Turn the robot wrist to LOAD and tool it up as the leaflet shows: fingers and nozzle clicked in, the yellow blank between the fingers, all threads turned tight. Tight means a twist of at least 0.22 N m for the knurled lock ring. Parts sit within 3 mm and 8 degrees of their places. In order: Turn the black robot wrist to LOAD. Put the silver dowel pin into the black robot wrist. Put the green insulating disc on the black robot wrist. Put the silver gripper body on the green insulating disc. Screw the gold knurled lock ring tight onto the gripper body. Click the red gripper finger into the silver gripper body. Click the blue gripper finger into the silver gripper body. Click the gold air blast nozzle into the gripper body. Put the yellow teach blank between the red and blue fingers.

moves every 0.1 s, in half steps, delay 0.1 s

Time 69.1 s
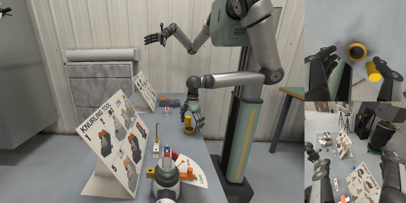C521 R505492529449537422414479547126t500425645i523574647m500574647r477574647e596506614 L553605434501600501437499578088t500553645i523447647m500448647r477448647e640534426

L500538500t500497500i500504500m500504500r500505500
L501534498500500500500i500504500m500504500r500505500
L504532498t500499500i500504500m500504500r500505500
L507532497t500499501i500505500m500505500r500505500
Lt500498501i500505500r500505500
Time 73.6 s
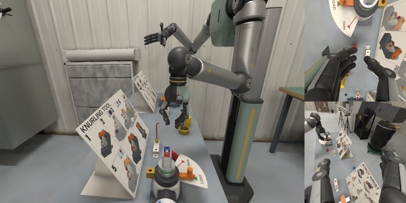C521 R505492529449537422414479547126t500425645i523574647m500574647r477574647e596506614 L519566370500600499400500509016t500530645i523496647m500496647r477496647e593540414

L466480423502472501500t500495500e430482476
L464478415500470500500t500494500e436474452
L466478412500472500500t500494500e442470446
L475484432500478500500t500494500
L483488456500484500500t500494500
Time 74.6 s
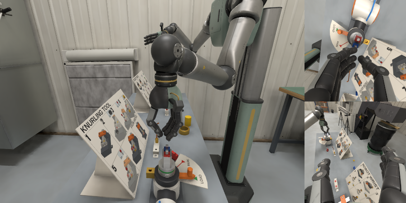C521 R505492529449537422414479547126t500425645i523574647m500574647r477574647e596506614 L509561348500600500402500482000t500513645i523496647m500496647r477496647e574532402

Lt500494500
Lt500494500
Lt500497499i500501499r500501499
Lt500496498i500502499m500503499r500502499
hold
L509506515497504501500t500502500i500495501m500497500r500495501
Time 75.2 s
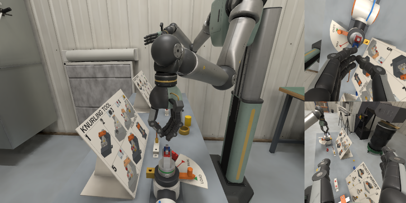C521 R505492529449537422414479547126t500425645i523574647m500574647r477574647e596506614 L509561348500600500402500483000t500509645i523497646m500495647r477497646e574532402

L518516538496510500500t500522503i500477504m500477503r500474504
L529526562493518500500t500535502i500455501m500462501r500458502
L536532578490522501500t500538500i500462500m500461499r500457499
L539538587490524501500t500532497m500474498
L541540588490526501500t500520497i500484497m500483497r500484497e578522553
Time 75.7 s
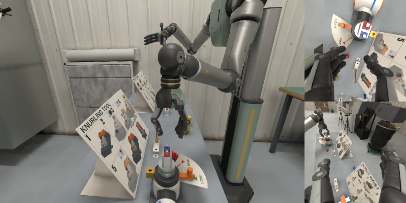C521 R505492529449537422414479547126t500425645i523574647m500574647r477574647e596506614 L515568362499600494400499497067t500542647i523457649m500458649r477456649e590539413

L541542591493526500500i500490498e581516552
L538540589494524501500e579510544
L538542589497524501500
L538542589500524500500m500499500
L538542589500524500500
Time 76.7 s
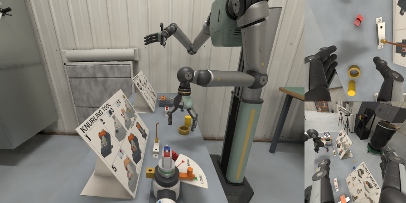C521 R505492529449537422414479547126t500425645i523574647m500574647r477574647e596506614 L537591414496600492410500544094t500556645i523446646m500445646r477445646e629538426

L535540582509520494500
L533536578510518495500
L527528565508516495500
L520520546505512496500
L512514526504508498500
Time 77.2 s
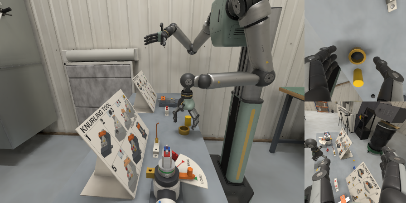C521 R505492529449537422414479547126t500425645i523574647m500574647r477574647e596506614 L545600433500600498418501557094t500556645i523446646m500445646r477445646e635536426

L505506510
hold
hold
L503502499t500499500i500501500m500501500r500501500
L502516501503500499500t500495500i500504500m500504500r500504500
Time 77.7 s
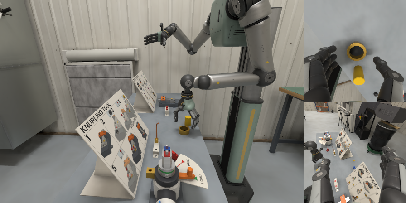C521 R505492529449537422414479547126t500425645i523574647m500574647r477574647e596506614 L546601435500600500419500559094t500556645i523446646m500445646r477445646e635536426

L500532504504500500500t500495500i500506500m500505500r500505500
L498538503504500500500i500506500m500505500r500505500
L499538502m500505500r500505500
L501534498t500498500
L502528497t500497500
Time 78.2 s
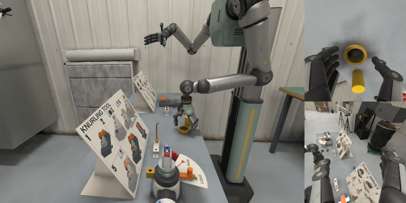C521 R505492529449537422414479547126t500425645i523574647m500574647r477574647e596506614 L545610437501600502419499559083t500552645i523452646m500452646r477452646e633537429

L504516498t500499500i500502500
L503504499t500493500i500505500m500505500r500505500
Lt500498500i500501500m500501500r500501500
Li500499500m500499500r500499500
Li500502500m500502500r500502500
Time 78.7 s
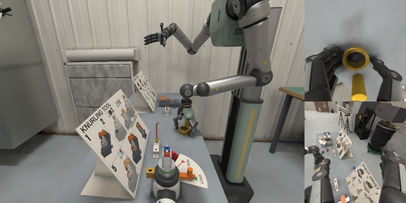C521 R505492529449537422414479547126t500425645i523574647m500574647r477574647e596506614 L545613437501600502419499559077t500548645i523454646m500454646r477454646e633537429

Lt500497500i500505500m500505500r500505500
Lt500495500
Li500505500m500505500r500505500
Lt500495500i500505500m500505500r500505500
Lt500495500i500505500m500505500r500505500
Lt500495500i500505500m500505500r500505500
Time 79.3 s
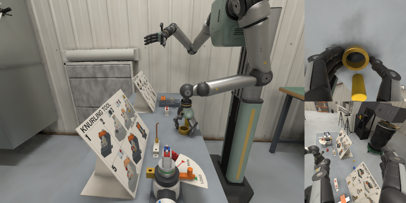C521 R505492529449537422414479547126t500425645i523574647m500574647r477574647e596506614 L545613436501600502419499559064t500543645i523461646m500461646r477461646e633537429

Lt500495500i500505500m500505500r500505500
Lt500500501i500505500m500499500r500505500
Lt500501500i500505500m500499500r500505500
Li500505500r500505500
Li500500501r500505500
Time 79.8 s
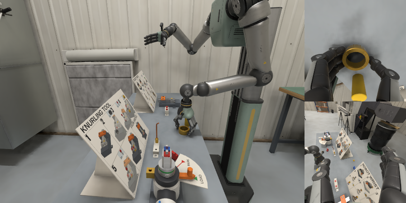C521 R505492529449537422414479547126t500425645i523574647m500574647r477574647e596506614 L545613436501600502419499559062t500542645i523468646m500462647r477468647e633537429

Li500499500r500505500
Lr500505500
Li500501500r500501500
Lt500491499i500505499m500504500r500503499
Lt500483497i500510498m500509499r500508498
Lt500477495i500513497m500512498r500511497
Lr500511497
Lt500477495i500514497m500513498r500512497
hold
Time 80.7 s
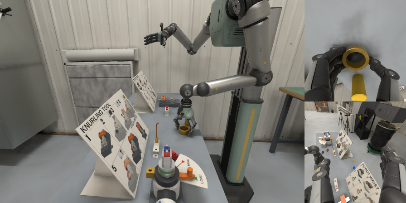C521 R505492529449537422414479547126t500425645i523574647m500574647r477574647e596506614 L545613437501600502419499559057t500539644i523470646m500464646r477474646e633537429

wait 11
L500478496
L498458489500498500500
L488450471499488502500
L478446450498480503500
L471440434498474503500
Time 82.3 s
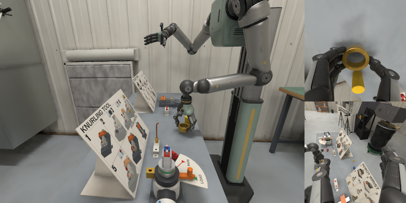C521 R505492529449537422414479547126t500425645i523574647m500574647r477574647e596506614 L542603430499600501415499552057t500539644i523470646m500464646r477474646e633537431

L466436423498470503500
L464436422498468503500
L463436421498468503500e447514497
L462440418496468502500e440512485
L459440416495466504500
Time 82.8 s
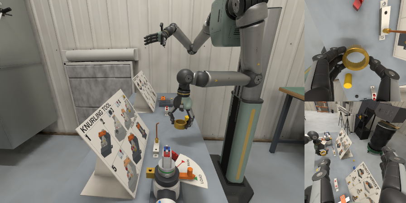C521 R505492529449537422414479547126t500425645i523574647m500574647r477574647e596506614 L532586409496600499403497525057t500539644i523470646m500464646r477474646e620540433

L457442415495464504500
L457446415495464504500
L460452415496466502500
L460454410496466502500
L463456410499468502500
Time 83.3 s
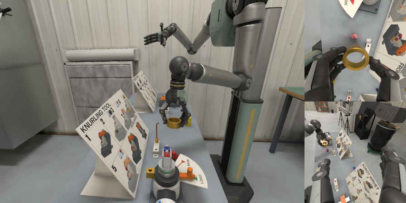C521 R505492529449537422414479547126t500425645i523574647m500574647r477574647e596506614 L520573386495600494400495492057t500539644i523470646m500464646r477474646e602541421

L465458403503470499500
L468464401504474498500
L470468400504476498500e424476448
L475470403506476499500
L478472412507480497500
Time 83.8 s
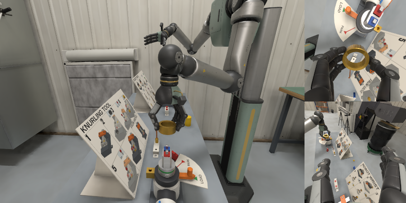C521 R505492529449537422414479547126t500425645i523574647m500574647r477574647e596506614 L510564359498600497406498466057t500539644i523470646m500464646r477474646e582536407

L483478430506484499500
L489484450503488499500
L496490476500494500500
L500492493
hold
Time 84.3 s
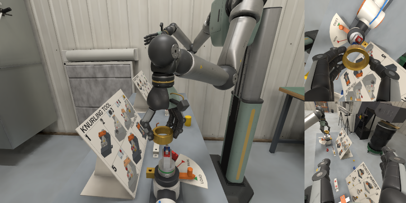C521 R505492529449537422414479547126t500425645i523574647m500574647r477574647e596506614 L507561347500600500409500458057t500539644i523470646m500464646r477474646e574531399

hold
hold
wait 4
L503496502
hold
L502496501
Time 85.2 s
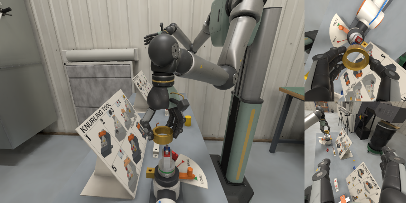C521 R505492529449537422414479547126t500425645i523574647m500574647r477574647e596506614 L507561347500600500409500458057t500539644i523470646m500464646r477474646e574531399

hold
L504496498
L511498483502500501500
L519502467503500499500
L518514469
L510526480
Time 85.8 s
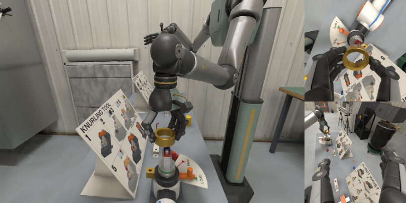C521 R505492529449537422414479547126t500425645i523574647m500574647r477574647e596506614 L509563342500600501409501458057t500539644i523470646m500464646r477474646e574530398

L504534493
L503534499500500500500
L503530502
L503526502
L502520501
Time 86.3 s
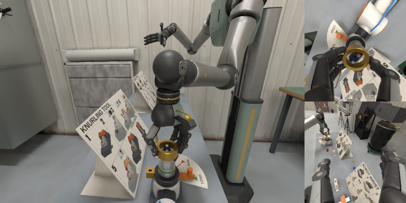C521 R505492529449537422414479547126t500425645i523574647m500574647r477574647e596506614 L509572341500600502409501458057t500539644i523470646m500464646r477474646e574531399

L502516501
L502508501
hold
hold
L502508501
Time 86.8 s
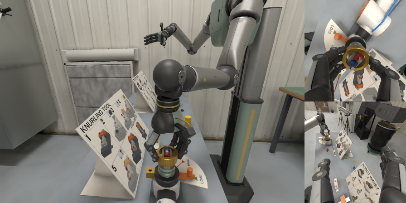C521 R505492529449537422414479547126t500425645i523574647m500574647r477574647e596506614 L509575341500600502409501458057t500539644i523470646m500464646r477474646e574531400

L502520501
L502524501
L502524501
L502522501
L502520501
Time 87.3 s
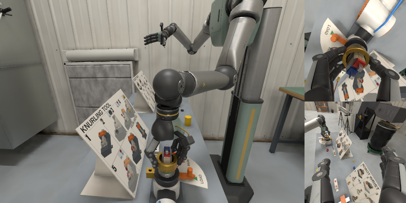C521 R505492529449537422414479547126t500425645i523574647m500574647r477574647e596506614 L509582341500600502409501458057t500539644i523470646m500464646r477474646e574531401

L502510501
hold
hold
hold
L502498501500532500500t500480496i500512498m500512498r500510498
L502498501500566500500t500482497i500511498m500511498r500509498
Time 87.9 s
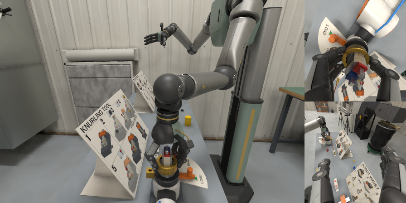C521 R505492529449537422414479547126t500425645i523574647m500574647r477574647e596506614 L509584341500600502406501467057t500539644i523469646m500464646r477474646e574532401

L500500500500588500500t500483497i500510498m500510498
L500500500499600502500t500485497r500508498
L499500502501606503500t500485498
L499500502499608502500t500486498i500510498m500509498
L499500502499608502500
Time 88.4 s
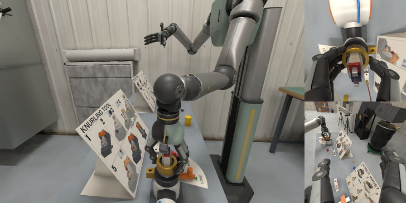C521 R505492529449537422414479547126t500425645i523574647m500574647r477574647e596506614 L510584341501600502418500557058t500539644i523469647m500463646r477473646e574531402

L498500503501608503500m500510499r500508499
L496500502502608501500e479488491
L497500505499608502500t500487499
L497500505499608502500r500509498
L497500505502608501500t500488498
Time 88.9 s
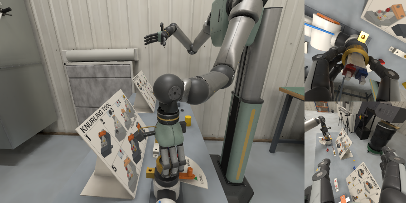C521 R505492528449537422414479547126t500425645i523574647m500574647r477574647e596506614 L510584340501600501507499600058t500538645i523468647m500463646r477473647e570530400

L496500507502606501500e479482481
L497500508501608503500e480482480
L497500508501606503500
L496500509502604501500e489488488
L498500511502594501500e494496494
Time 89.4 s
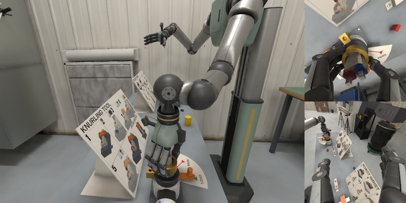C521 R505492528449537422414479547126t500425645i523574647m500574647r477574647e596506614 L510584340501600501583499556058t500539645i523469647m500463647r477473647e566525395

L500500512502578501500e497500501
L500500512502546501500i500509498e501502503
Le501502503
hold
hold
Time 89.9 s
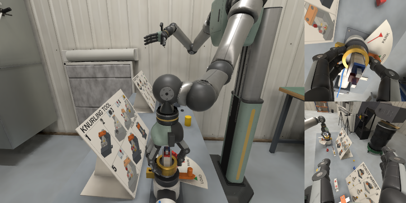C521 R505492528449537422414479547126t500425645i523574647m500574647r477574647e596506614 L509584340501600501599499512058t500539645i523470646m500464647r477473647e566525395

L501500510499516502500
L501500510496532502500e505506503
L501500510496538502500e508508505
L502500508497542501500e509506504
L500500507497566501500e507502500
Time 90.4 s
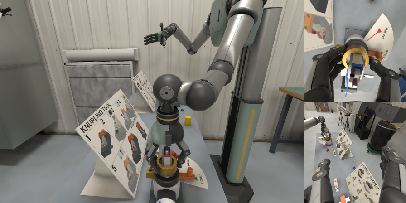C521 R505492529449537422414479547126t500425645i523574647m500574647r477574647e596506614 L509584340500600498599500484058t500539645i523470646m500464647r477474647e568526395

L501500506498594499500e502500497
L501500506498606499500e499500497
L501500506498608499500e500502500
L501500506499608497500t500486498i500507499m500508498r500506498e500500500
L502500504499608497500e502500501
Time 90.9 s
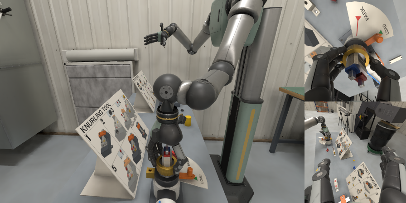C521 R505492529449537422414479547126t500425645i523574647m500574647r477574647e596506614 L509584340499600498544499410058t500540645i523470646m500465646r477475646e568526395

L502500504498608499500e502502501
L502500504497606498500e500502500
L502498504497608498500e502502501
L503498502498606499500e501500498
L502500501498608499500e501500498
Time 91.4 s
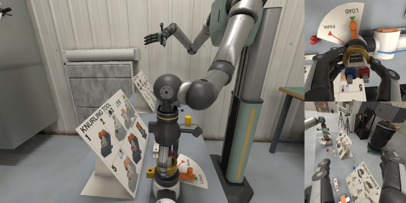C521 R505492529449537422414479547126t500425645i523574647m500574647r477574647e596506614 L509584341499600499454498411058t500540645i523470646m500465646r477475646e568526396

L502500501497608498500e502500497
L502498501497608498500e500498493
L502500501498606499500e499494490
L502500501498594499500
L502498501498576499500e499496490
